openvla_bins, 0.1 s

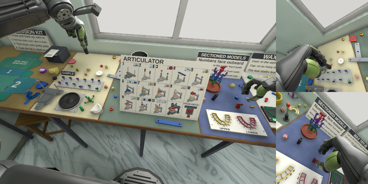R 510 18 563, 0 64 77, 12 -76 63, 27, tips 15 26 124, 24 68 125, 6 68 125, -10 40 66, -22 39 60. L -244 -214 548, -6 58 81, 24 80 -55, 8, tips 15 -35 124, 24 -57 125, 6 -58 125, -10 -43 56, -22 -42 51. Base. Camera 562, 0 -64 -77

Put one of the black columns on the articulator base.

128 128 128 128 128 128 72 128 128 128 128 128 128 128 128 128 128 128 128 128 128 128 128 128 128 128 128 128 0 128 128 128 128 128 128 128 128 128 128 128 128 128 128 128 125 144 129
